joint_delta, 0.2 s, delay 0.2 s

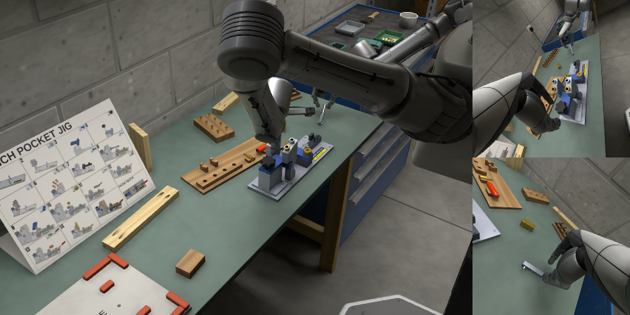R joints 32 80 -68 120 27 -37 62, 549 -360 910, 0 0 -100, 96 28 0, 11, tips 15 31 134, 17 69 135, 7 47 81, -11 43 72. L joints 115 67 -146 135 -6 -15 103, 470 145 1058, 0 0 -100, -58 82 0, 20, tips 14 -26 134, 17 -76 135, 7 -47 80, -11 -43 71. Torso joints 813. Base. Camera -51 1103 1806, 45 -67 -59, -83 -55 0

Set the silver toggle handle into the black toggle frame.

R491492501490490504501499t500500499i500500500m500500500r500499499 L500499501500499499500499t501499500i500501500m500500500r500500500 B500500500
